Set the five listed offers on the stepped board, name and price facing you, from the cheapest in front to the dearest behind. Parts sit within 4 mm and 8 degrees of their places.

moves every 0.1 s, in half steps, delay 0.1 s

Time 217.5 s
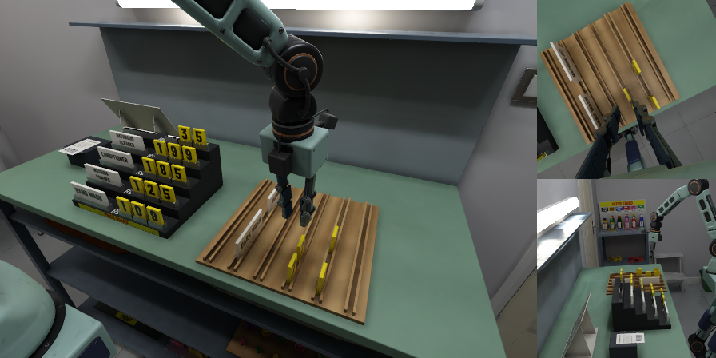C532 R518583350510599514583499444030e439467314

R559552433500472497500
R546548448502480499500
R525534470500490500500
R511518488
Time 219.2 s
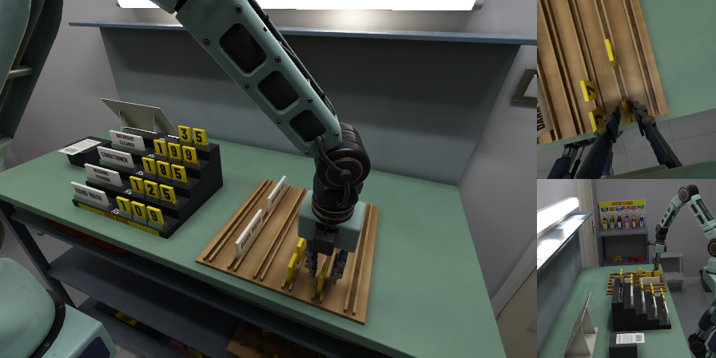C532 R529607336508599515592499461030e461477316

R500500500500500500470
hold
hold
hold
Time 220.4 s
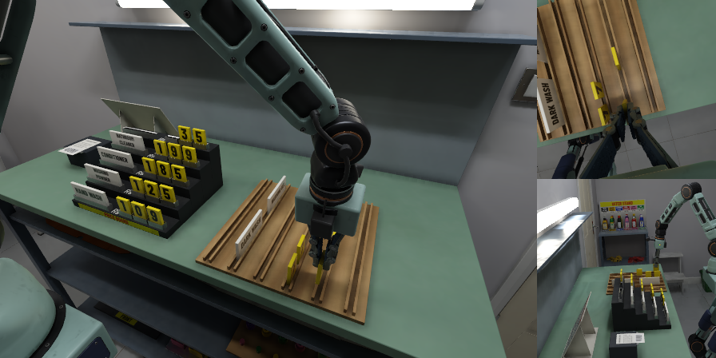C532 R527597337508599515591498459006e455474314

R436434548498528501500
R428444554498534501500
R425452557498536501500
R424456558498538501500
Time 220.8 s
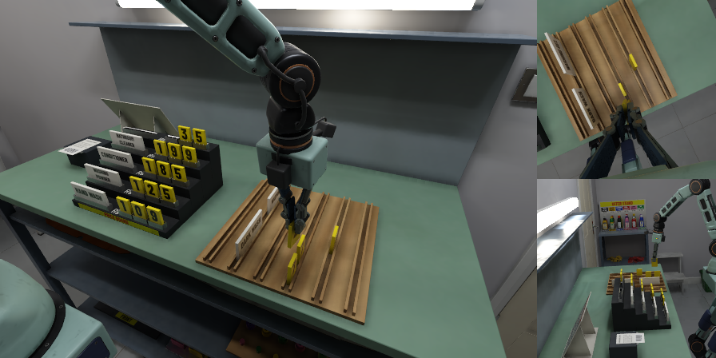C532 R513582348512598513581498441006e438466312

R423460561501538502500
R423464564501538502500
R421466565501536502500
R421468565500536500500
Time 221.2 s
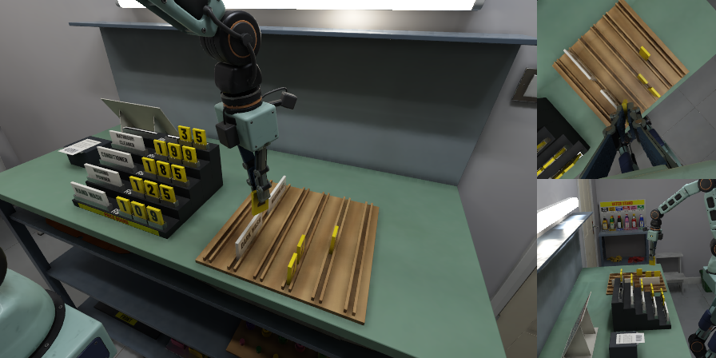C532 R496574362515598509561498421006e426463308

R421470565500538500500
R423472566501538502500
R424474568501538502500
R424476568501536502500
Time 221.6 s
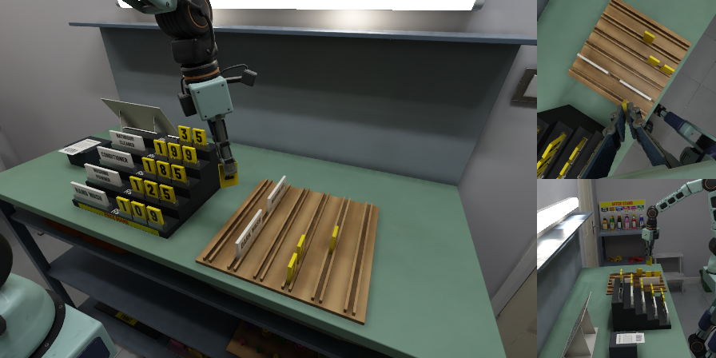C532 R478567377517598505537498407006e421462307

R421478571501536502500
R422480572501538502500
R423480574503538500500
R424482575502536499500
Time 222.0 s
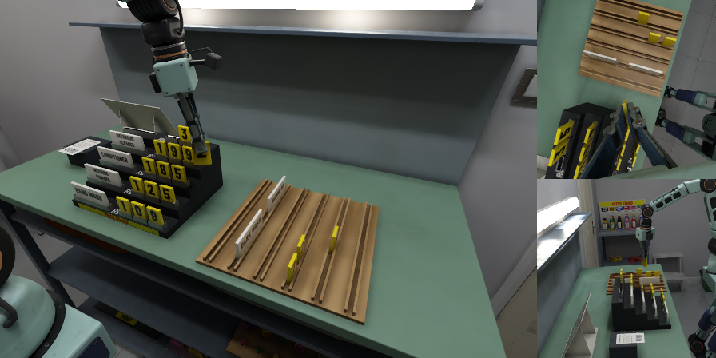C532 R461562393517598501510499400006e419463314

R424484575500536500500
R427488576501538502500
R428490580503538500500e479528570
R429492582503536500500
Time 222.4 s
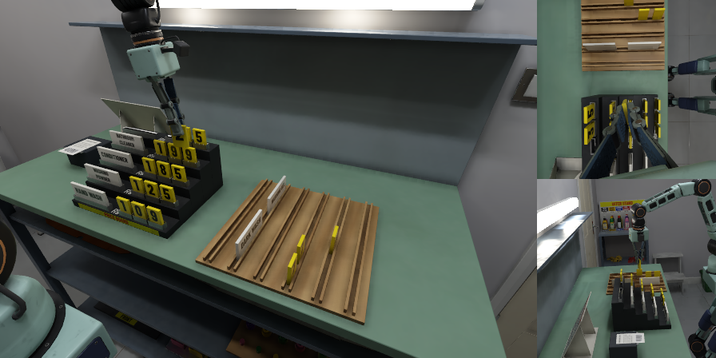C532 R445559410517598496481499402006e417467327

R431496583502532499500
R440502586500522500500
R450510588501512502500
R467522584
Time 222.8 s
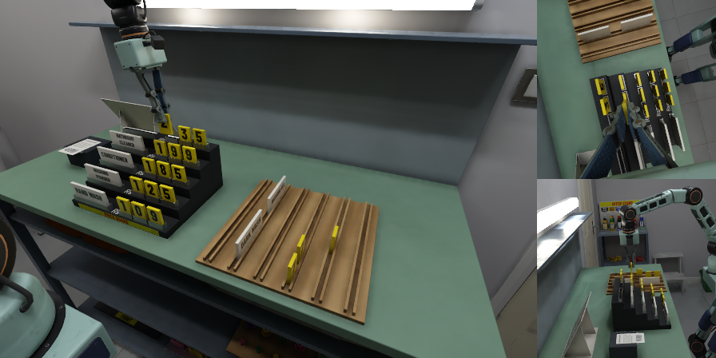C532 R430558428516598492462499408006e412476344

R486530572503502500500
R504530550
R514524527
R512512511
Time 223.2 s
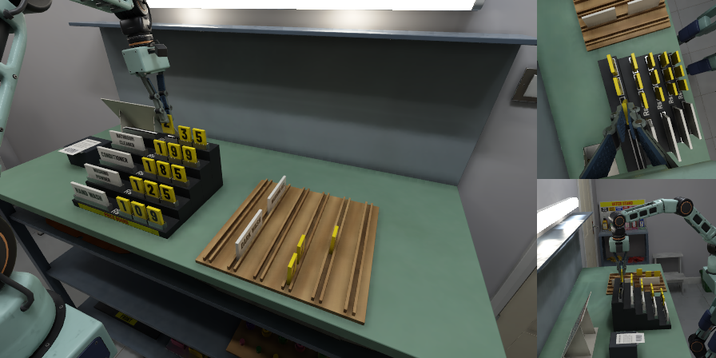C532 R428565442516598492460499408006e411488359

hold
hold
hold
R500502500
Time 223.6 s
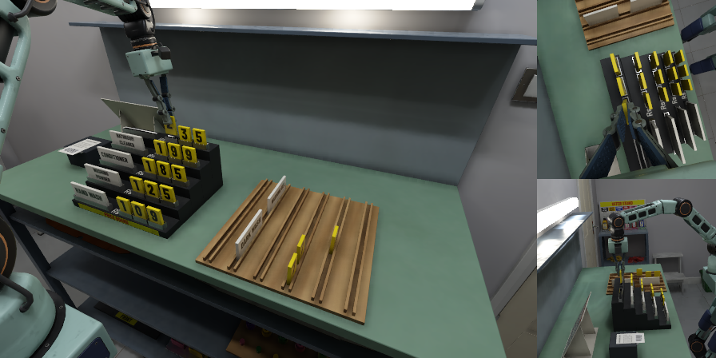C532 R429566443516598493460500408006e412489360

R500506500
R500510500
R500512500
R500512500
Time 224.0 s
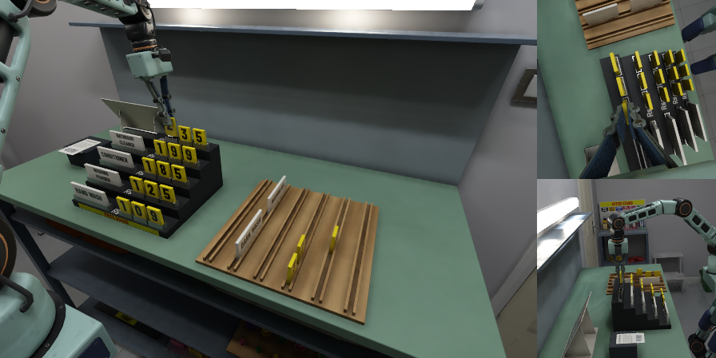C532 R429567443516598493460500408006e411489360

R500510500
R500510500
R500510500
R500512500
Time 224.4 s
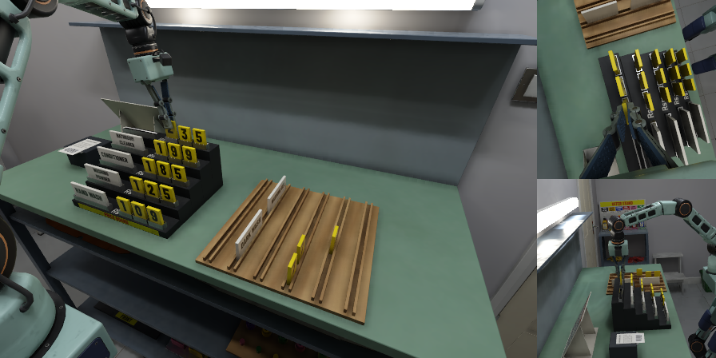C532 R429570443516598493460500408006e411490360

R500512500
R500510500
R500506500
hold
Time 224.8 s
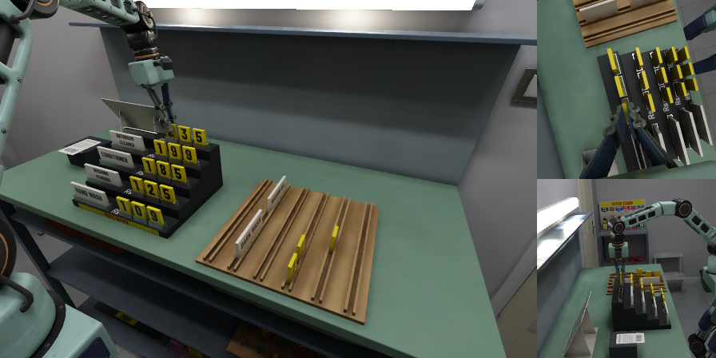C532 R429572443516598493460500408006e411490361

hold
R500500500498500501523
hold
R501500502500500500500
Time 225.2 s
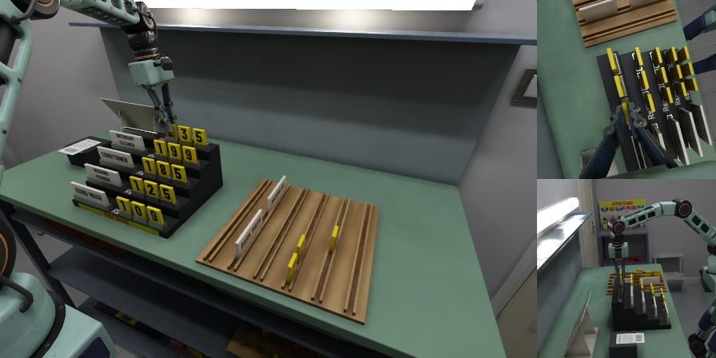C532 R429572443516598493460499408013e411490361

R500500500
R500498500
R500484500
R502464499
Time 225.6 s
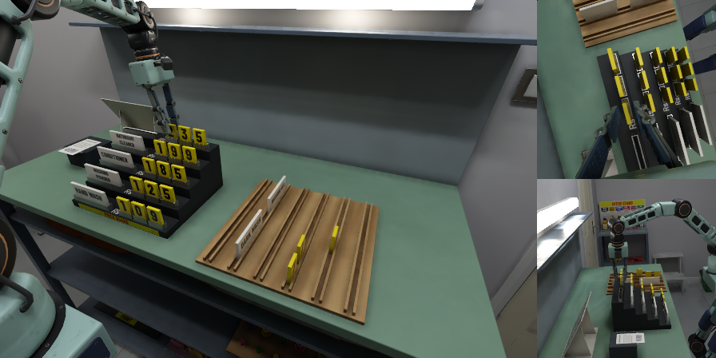C532 R429571443516598493460500408030e411490361

R509440495501492502500
R519426492501482504500
R537434486501472507500
R554454481502466509500
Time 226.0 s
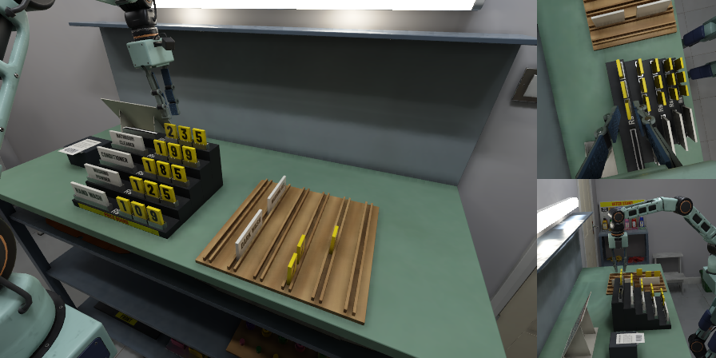C532 R432558442514599495469500405030e413487358

R565474476502464509500
R570488473502464509500
R573502473500466510500
R573510473499466508500
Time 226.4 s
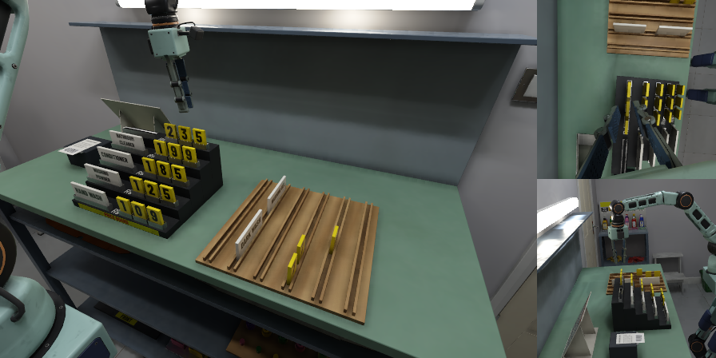C532 R446553436508600499496500400030e421481351

R573516473499464508500
R570520473499464508500
R570522473498464507500
R570526473496464508500
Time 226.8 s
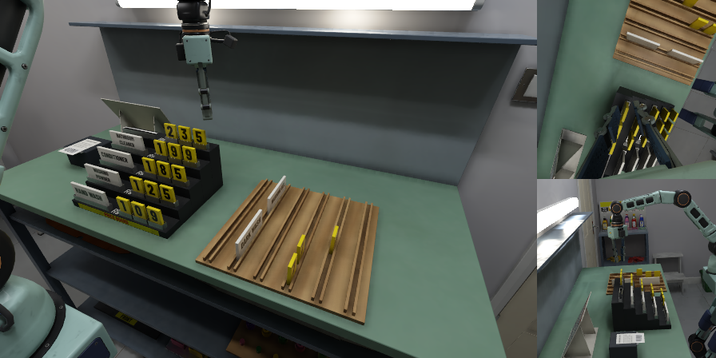C532 R462557430502600500523500403030e430480348

R570530475496464508500
R567532475496464508500
R566532473496466508500
R567534475495466507500
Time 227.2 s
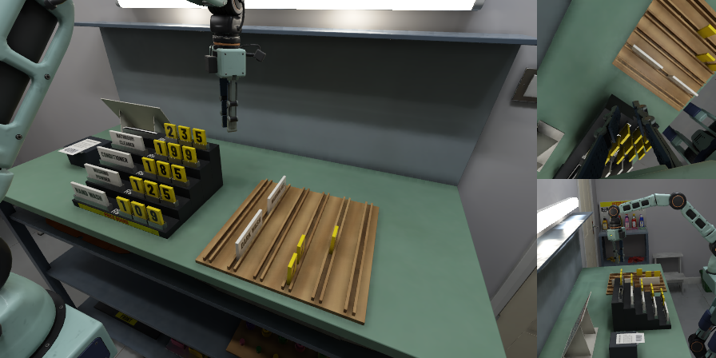C532 R478564424496600497549499413030e440484348

R567538475495464507500
R563540476495464507500
R563542476495466504500
R561546477494466505500
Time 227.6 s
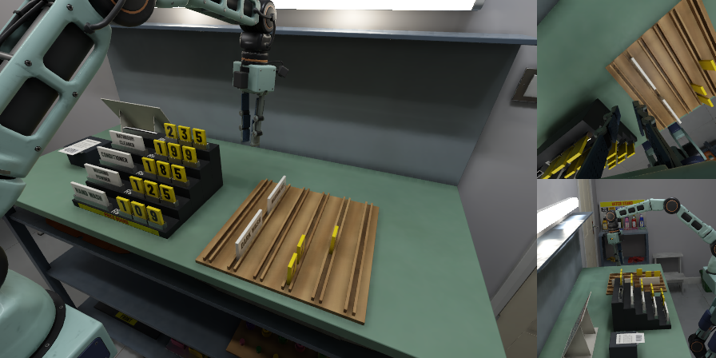C532 R492572419492599491570499429030e450490350

R558550477494464505500
R557554478492464503500
R549558481494468502500
R542564485494472502500
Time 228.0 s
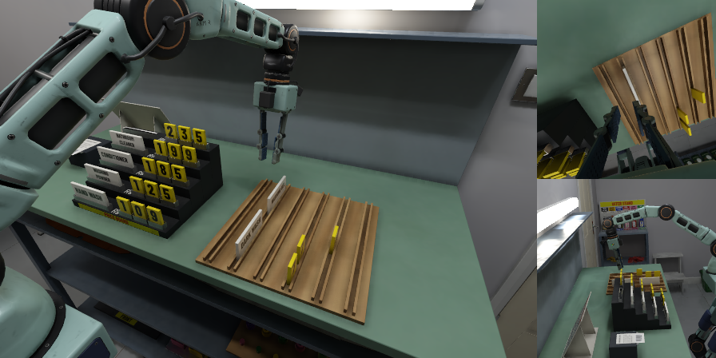C532 R505583413492598483587499451030e459500353

R527558489496482501500
R513546494
R504524499502498499500
R503508500
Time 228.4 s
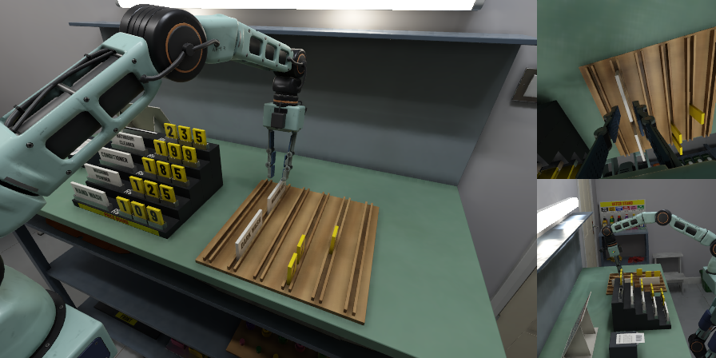C532 R510595411493598480592499461030e463508356

R500500500
hold
hold
R498514501
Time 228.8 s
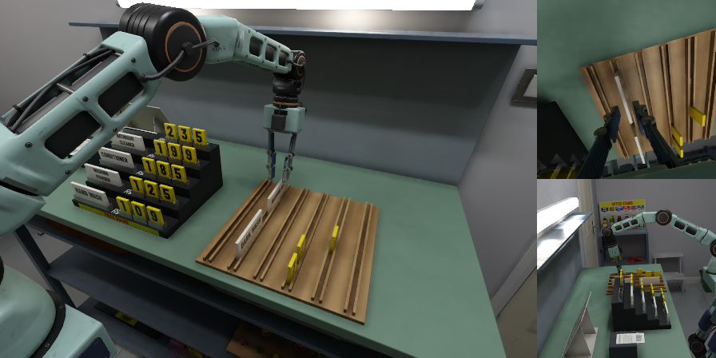C532 R510595412493598481592498461030e463508356

R498530501
R498544501498500501500
R498546501
R498540501
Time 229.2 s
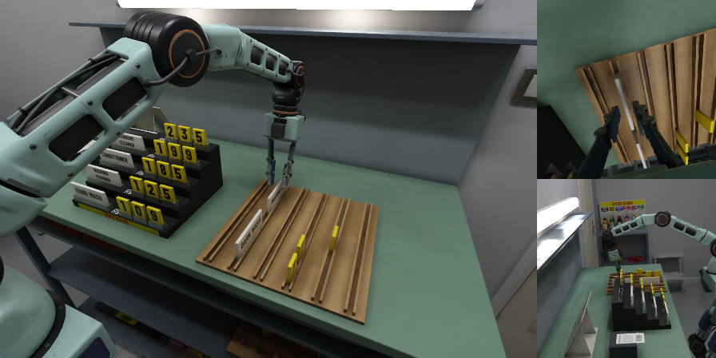C532 R510602412493598480592499461030e464510357

R500524500
R500512500
hold
hold
